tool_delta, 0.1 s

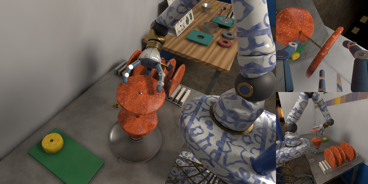R 50 454 479, -24 51 -83, -16 -86 -49, 124, tips 0 -70 147, 60 35 147, -60 35 147. Base. Camera 767, 5 71 70, 100 -7 0

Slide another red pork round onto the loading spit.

R499499499511500500501t500499500i500500500m500500500 B500500500
